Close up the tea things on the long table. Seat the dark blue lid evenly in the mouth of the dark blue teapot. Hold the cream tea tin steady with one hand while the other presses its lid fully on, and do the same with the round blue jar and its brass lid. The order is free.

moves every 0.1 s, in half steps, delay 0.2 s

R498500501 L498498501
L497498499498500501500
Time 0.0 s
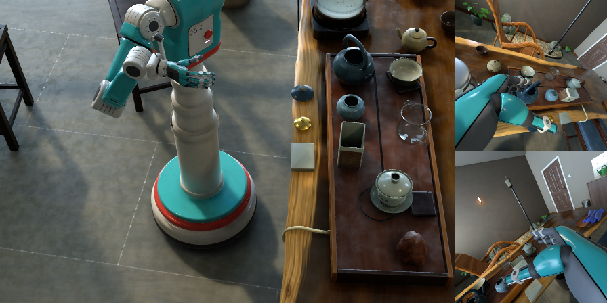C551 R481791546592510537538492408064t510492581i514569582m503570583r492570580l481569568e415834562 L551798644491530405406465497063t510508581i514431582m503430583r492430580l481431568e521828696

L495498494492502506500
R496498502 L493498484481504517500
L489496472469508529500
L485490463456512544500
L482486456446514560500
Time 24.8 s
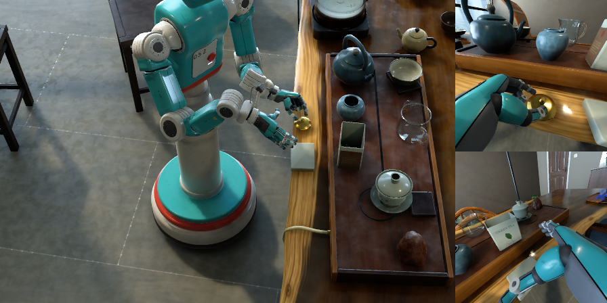C551 R531847547582547533537500407064t510475570i514587570m502588571r492588568l479583554e457865567 L542874578542557430415500448014t510485582i510453583m505471549r494474543l486474539e506878640

Le511496495
hold
hold
Lt500496500i500507499
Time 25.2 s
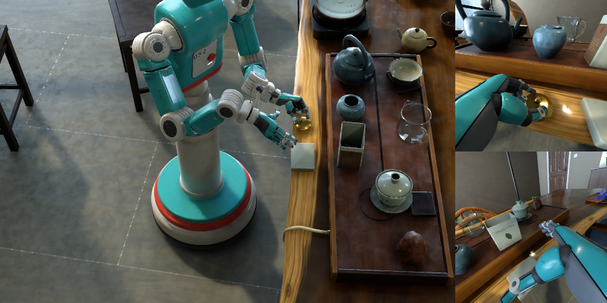C551 R531847547582547533537500407064t510475570i514587570m502588571r492588568l479583554e457865567 L542874577543557430415500448014t510485582i510453583m505471549r494474543l486474539e508878640

hold
Lt500496500i500506500
Lt500496500i501504500
Li501504500
Lt500497500i501506500
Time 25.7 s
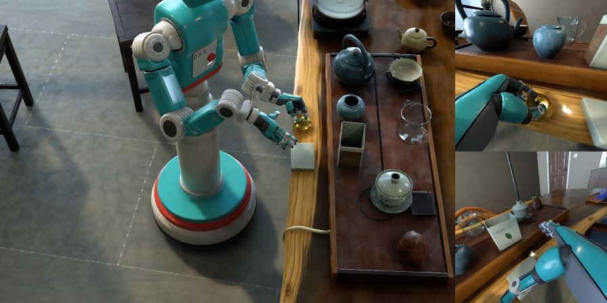C551 R531847547582547533537500407064t510475570i514587570m502588571r492588568l479583554e457865567 L542874577543557430415500448006t510481582i510459583m505471549r494474543l486474539e508878640

Lt500496500
Lt500497499i500503498
Lt501493498i501507497m500500498r500500499l500500499
L498500501r500500498l500500498
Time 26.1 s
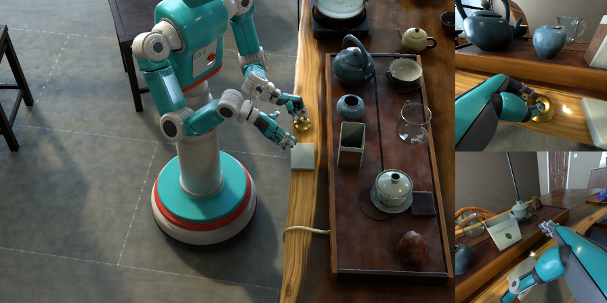C551 R531847547582547533537500407064t510475570i514587570m502588571r492588568l479583554e457865567 L542874577543557430415500448003t510480582i511462584m505471549r494474543l486474539e508878640

Lt500491498i501508498
Lm500500498r500500498
Li501508497l500500499
Lm500500498
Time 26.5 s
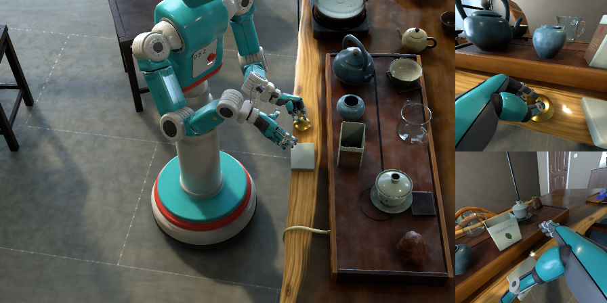C551 R531847547582547533537500407064t510475570i514587570m502588571r492588568l479583554e457865567 L542874577542557430415500448002t510479582i510463583m505471547r494474541l486474537e508878640

hold
L499498503
L499492503
L501484502500504500500
L501466502500510500500m500500499r500499499l500499499
R500498504t500502503i500497503m500497503r500497502l501498503 L501448502500516500500
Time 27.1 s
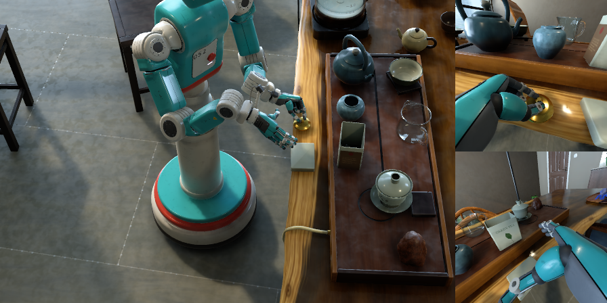C551 R531847547582547533537500407064t510475570i514587570m502588571r492588568l479583554e457865567 L542873577542557430414500448002t510479582i511463583m505471545r494474540l486474536e508878639

R502502514t500507505i500496503m500497501 L505428502500524500500
R506506528t500502502i500498502m500497502e501504506 L508412503500530500500e541478475
R515512548499500498500t500509505i500496502m500497501e498504505 L512406503500532500500e549470467
R526518563500500496500t501521509i499489505m500493503e502504505 L518408501500532500500e552462465
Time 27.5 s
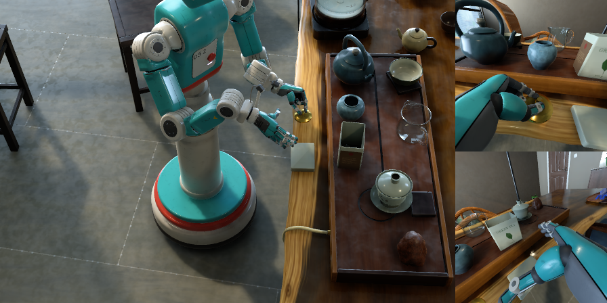C551 R532847549582547533537500407064t510479573i514584572m503585572r492586570l480582556e457866568 L543861577532557425408499461002t509479582i511463583m505471544r494473539l486473536e514875636

R543522566t500502501i500498502m500499501e516498506 L534424498500532500500e563458480
R559520561503500497500t500492495i500504498m500502499e532488503 L552442498500530500500e564460500
R575518549502500495500m500504499e547476503 L574466499500530500500e554468517
R586518535e561472514 L587486498500532500500
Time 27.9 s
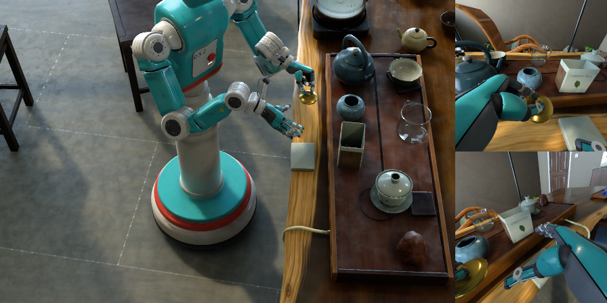C551 R539851561583545533537500407064t510489578i514579576m503582574r492585570l480581557e460865570 L549844577513558420401500484002t509479582i511463583m505471544r494473539l486473536e527867632

R587514526500500496500t500497498m500501500e567474527 L591498496500530500500
R576512522e562470525 L584504497498528501500
R556508516501500497500e545468512 L565508497498520501500
R533504509e528472505 L541512499497514499500t502492497
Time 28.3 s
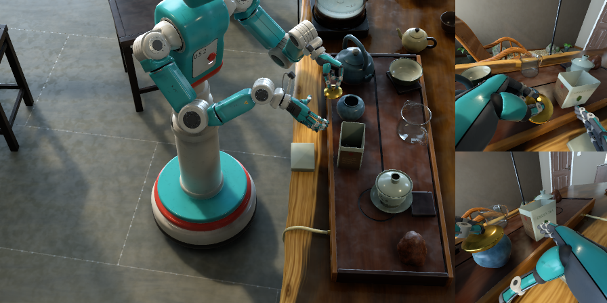C551 R558855568585542533537500407064t510478572i514584572m503585573r492585570l480581557e472860574 L567841576495558419400499506002t509479582i511463583m505471544r494473539l486473536e535861637

R512500503e513482500 L517514499
L502512499500502500500
L497506499
hold
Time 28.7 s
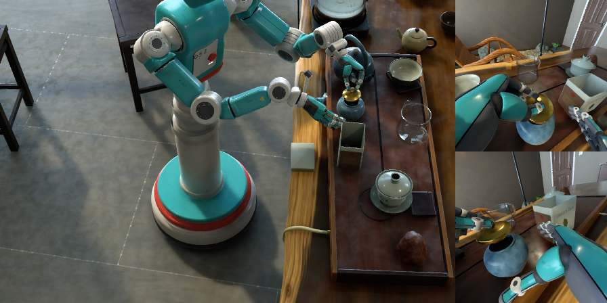C551 R565856570585541533537500407064t510478572i514584572m503585573r492585570l480581557e476856574 L575844575488557419401500515002t510479582i511463583m505471544r494473539l486473536e536860639

L496500502
hold
hold
hold
R496498500 L496498500
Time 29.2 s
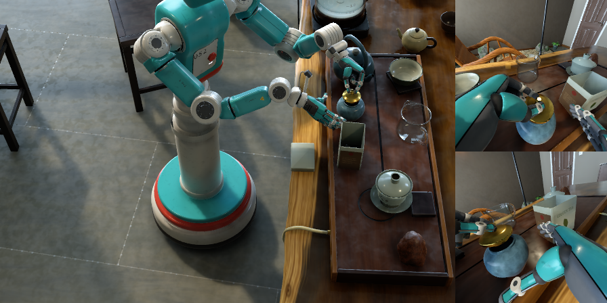C551 R564856570585541533537500407064t510478572i514584572m503585573r492585570l480581557e476856574 L575845575488557419401499515002t510479582i511463583m505471544r494473539l486473536e536860639

R495498498 L493498499
hold
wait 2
R502502505
R510504508e513488505
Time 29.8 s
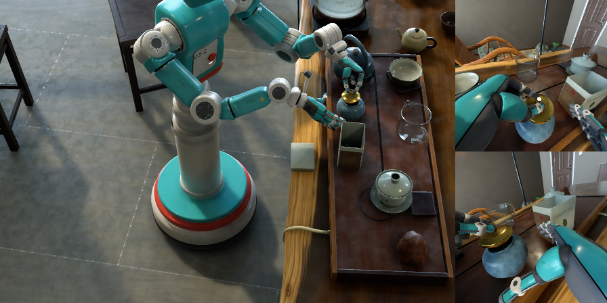C551 R564856570585541533537500407064t510478572i514584572m503585573r492585570l480581557e476856574 L574845575488557419401499515002t510479582i511463583m505471544r494473539l486473536e536861638

R521508512e521480508
R528510514501500497500e528474514
R527510512e527474516
R520508511e525476515
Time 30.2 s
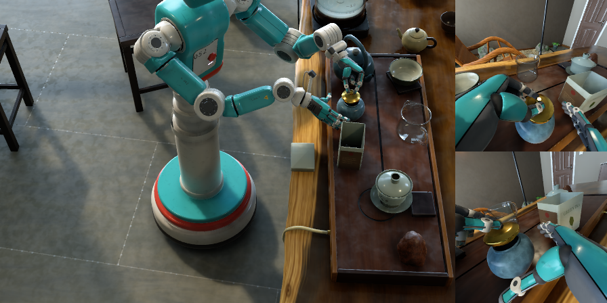C551 R569858572585541533537500407064t510478572i514584572m503585573r492585570l480581557e480853576 L575845575488557419401499515002t510479582i511463583m505471544r494473539l486473536e536861638

R510504508e518482511
R504500505e511486506
hold
hold
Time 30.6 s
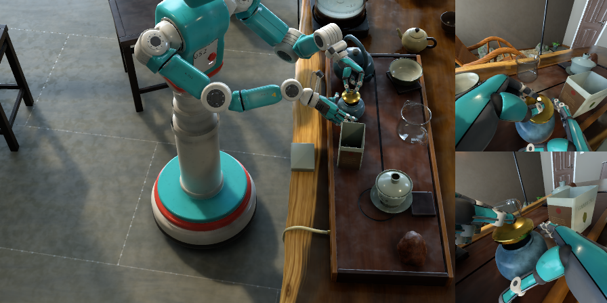C551 R573860573585540533537500407064t510478572i514584572m503585573r492585570l480581557e483850578 L574845575488557419401499515002t510479582i511463583m505471544r494473539l486473536e536861638

hold
Rt500504504i500496504m500495504r500495504l501496504
hold
Ri500495504m500495504l501496504
Rt500502501i500491505m500494503r500495503l500496504
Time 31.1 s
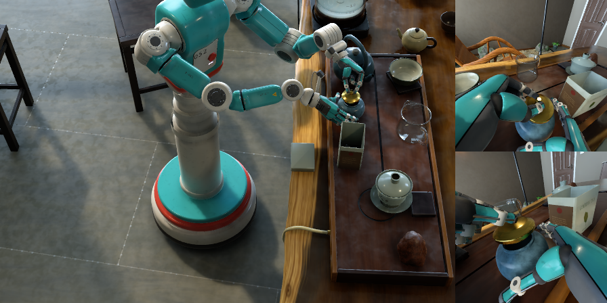C551 R573859573585540533537500407064t510480575i514582575m503581576r492582573l481578560e483849578 L574845575488557419401499515002t510479582i511463583m505471544r494473539l486473536e536861638

Rt500502501i500491505m500494503r500495503l500496504
Rt500502501i500492504m500494503r500495503l500496503
Rt500503502i500494503m500495503r500495503l500496503
Rt500503502i500495502m500495503r500496503l500493505
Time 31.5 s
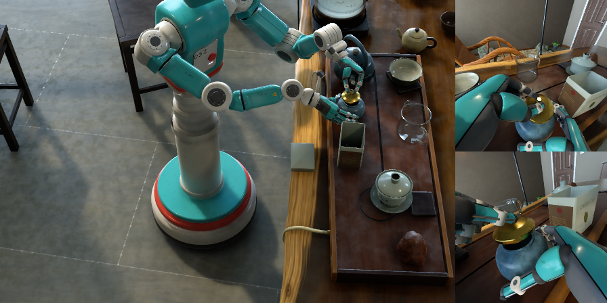C551 R573860573585540533537500407064t510484577i514572581m503574580r492576577l481573565e483849578 L575845575488557419401499515002t510479582i511463583m505471544r494473539l486473536e536861638

Rt500504502i500501500m500495502r500495503l500496503
Rt500504502i500501499m500495501r500495502l500496503 Lt500492498
Rt500505502m500495500r500494501l501497502
Rt500505503m500495500r500495500l500497502
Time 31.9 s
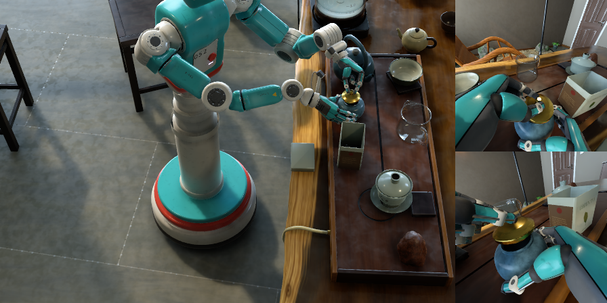C551 R573859573585540533537500407064t510488579i514571581m503568583r492570580l481568568e483849578 L574845575488557419401499515002t510479582i511463583m505471544r494473539l486473536e536861638

Rm500499500r500496500
Rt500511503i500495502m500498501
Rt500520503i500490503m500494501
Rt500524502i500488503m500490500
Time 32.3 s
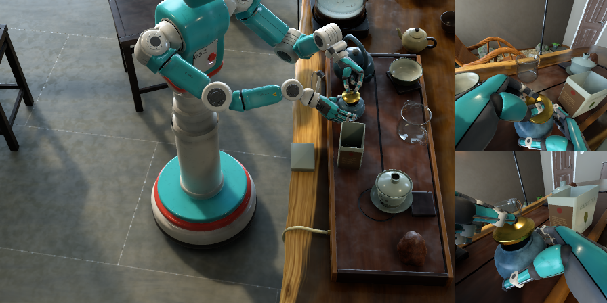C551 R573859573585540534537500407064t510490580i514571581m502569583r492565580l481565570e483849578 L574845575488557419401499515002t510479582i511463583m505471544r494473539l486473536e536861638

Rt499522502m501488500r500496500
Rt498520502i499487502
Ri499488502r500495501
Rt498521501r500497500
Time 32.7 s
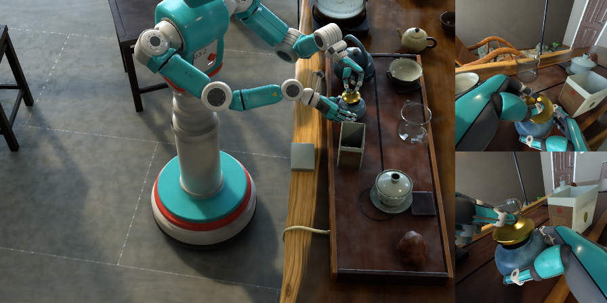C551 R573859573585540534537500407064t511492581i514569582m502568583r492564580l481565570e483849578 L575845575488557419401499515002t510479582i511463583m505471544r494473539l486473536e536861638

hold
hold
Rt497520501
L498500501
